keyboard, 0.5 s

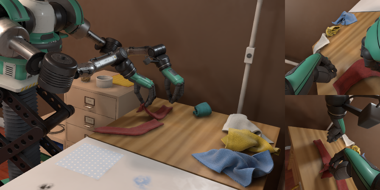R 35 425 1133, 7 100 0, 99 -7 11, 0, tips 16 44 122, 21 58 125, 4 55 124, -12 53 121, -28 54 109. L 155 431 1203, 0 100 0, -82 0 58, 0, tips 15 -43 124, 22 -52 126, 4 -51 125, -12 -51 122, -28 -53 109. Base. Camera 670, 2 33 94, 100 -7 0

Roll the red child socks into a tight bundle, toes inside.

L> a15 f16 w13 e1 z7 thumb -1 11 1 index 1 -9 1 middle 0 -9 0 ring 0 -8 0 little 0 -9 0
